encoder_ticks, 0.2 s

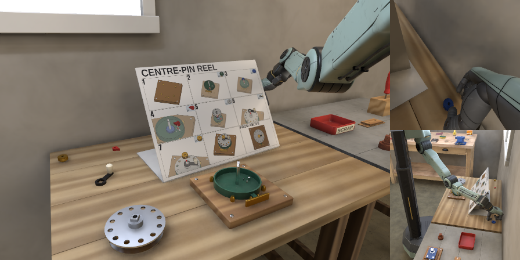R joints 57 52 41 33 -75 -63, 577 -556 33, 2 0 -100, 100 4 2, 26, tips 22 25 128, 22 88 130, 8 53 89, -13 48 80. Torso joints 559. Base. Camera 122 365 365, 59 -72 -37, -77 -63 1
2701,2645,2515,2428,1198,1330,26,22,25,128,22,88,130,8,53,89,-13,48,80,559,0,0,2048

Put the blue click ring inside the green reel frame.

2700,2649,2484,2432,1222,1314,26,22,25,129,22,88,130,8,53,89,-13,48,79,559,0,0,2048
